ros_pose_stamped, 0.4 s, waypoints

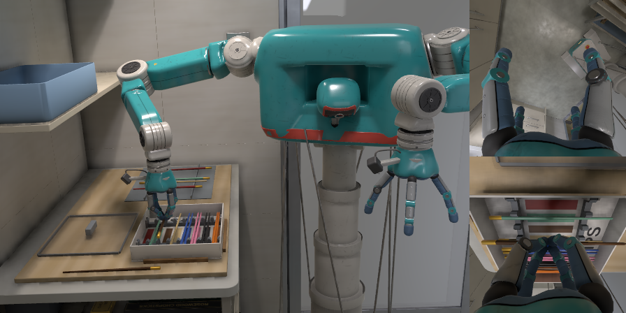R 337 -403 864, 0 1 -100, -91 42 1, 3, tips 0 -7 123, 9 0 122, 0 10 123, -10 0 123. L 503 204 1010, 0 0 -100, 0 -100 0, 126, tips 0 73 123, 73 0 123, 0 -73 123, -73 0 123. Base. Camera 1394 208 1387, -89 -34 -29, -35 94 -4
right_pose: {position: {x: 0.3373, y: -0.4027, z: 0.8640}, orientation: {x: -0.538, y: 0.843, z: 0.006, w: 0.002}}
right_gripper: {position: 0.0030}
right_thumb: {thumb_x: 0.0000, thumb_y: -0.0068, thumb_z: 0.1227}
right_index: {index_x: 0.0087, index_y: 0.0000, index_z: 0.1223}
right_middle: {middle_x: 0.0000, middle_y: 0.0096, middle_z: 0.1226}
right_ring: {ring_x: -0.0095, ring_y: 0.0000, ring_z: 0.1229}
left_pose: {position: {x: 0.5032, y: 0.2044, z: 1.0104}, orientation: {x: 1.000, y: 0.000, z: -0.001, w: 0.000}}
left_gripper: {position: 0.1261}
left_thumb: {thumb_x: 0.0000, thumb_y: 0.0727, thumb_z: 0.1231}
left_index: {index_x: 0.0728, index_y: 0.0000, index_z: 0.1231}
left_middle: {middle_x: 0.0000, middle_y: -0.0728, middle_z: 0.1231}
left_ring: {ring_x: -0.0728, ring_y: 0.0000, ring_z: 0.1231}
base: {forward: 0.0000, left: 0.0000, turn_left: 0.000}

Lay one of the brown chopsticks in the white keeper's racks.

right_pose: {position: {x: 0.3387, y: -0.4018, z: 0.8645}, orientation: {x: -0.538, y: 0.843, z: 0.006, w: 0.002}}
right_gripper: {position: 0.0000}
right_thumb: {thumb_x: 0.0000, thumb_y: 0.0021, thumb_z: 0.1177}
right_index: {index_x: -0.0033, index_y: 0.0000, index_z: 0.1153}
right_middle: {middle_x: 0.0000, middle_y: -0.0023, middle_z: 0.1156}
right_ring: {ring_x: 0.0035, ring_y: 0.0000, ring_z: 0.1149}
left_pose: {position: {x: 0.5035, y: 0.2045, z: 1.0103}, orientation: {x: 1.000, y: 0.000, z: -0.001, w: 0.000}}
base: {forward: 0.0000, left: -0.0001, turn_left: 0.000}
